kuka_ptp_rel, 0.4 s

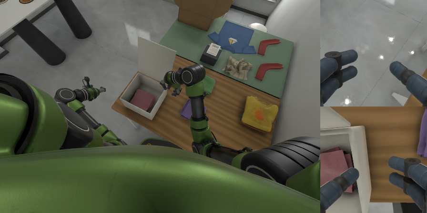R joints -25 4 127 29 -94 145, 434 6 187, 6 6 -100, -33 -94 -8, 37, tips 0 -27 145, 12 26 147, -12 26 147. L joints 55 -10 124 50 -104 46, 409 458 135, 63 27 -73, 22 -96 -17, 40, tips 0 29 146, 12 -28 146, -12 -28 147. Torso joints 621. Base. Camera 87 10 821, 35 5 -93, 15 -99 0

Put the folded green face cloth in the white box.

R: PTP_REL {A1 12.01, A2 -1.08, A3 -0.90, A4 7.87, A5 -3.16, A6 -8.04}
R: GRIP(36.3)
L: GRIP(40.0)
